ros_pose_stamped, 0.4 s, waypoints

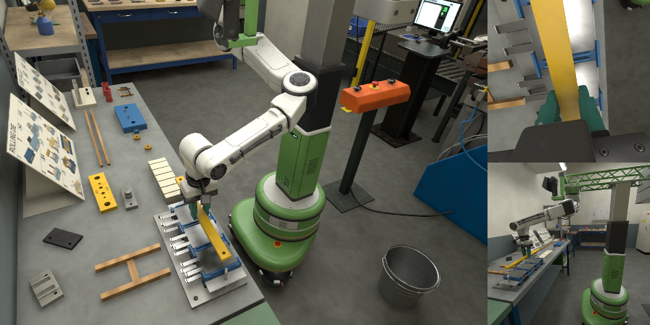R 626 383 138, 0 0 -100, -100 0 0, 28. Base. Camera 868 1013 841, -41 -68 -61, -87 48 5
pose: {position: {x: 0.6263, y: 0.3826, z: 0.1375}, orientation: {x: 0.706, y: -0.708, z: 0.002, w: 0.000}}
gripper: {position: 0.0276}
base: {forward: 0.0000, left: 0.0000, turn_left: 0.000}

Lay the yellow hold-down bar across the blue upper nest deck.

pose: {position: {x: 0.6242, y: 0.3997, z: 0.1087}, orientation: {x: 0.707, y: -0.707, z: 0.000, w: -0.003}}
gripper: {position: 0.0001}
